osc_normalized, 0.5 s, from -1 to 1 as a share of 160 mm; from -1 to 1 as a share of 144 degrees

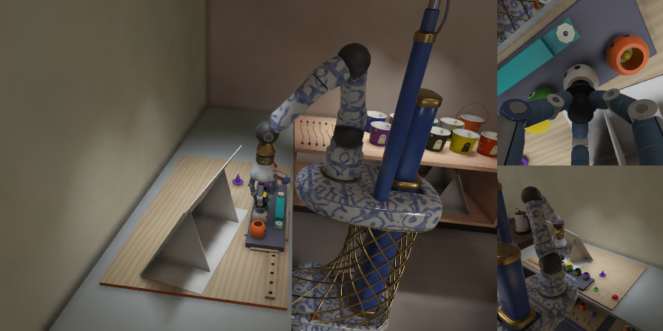R 350 221 126, 0 -1 -100, 90 44 0, 20, tips 0 -17 147, 16 9 146, -16 9 146. Base. Camera 309 1219 787, 8 -88 -47, -99 -12 6

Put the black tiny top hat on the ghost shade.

[0.000, 0.006, -0.030, 0.000, 0.000, 0.000, 0.92, 0.000, -0.008, 0.008, 0.023, 0.005, 0.006, -0.012, 0.009, 0.006, 0.000, 0.000, 0.000]
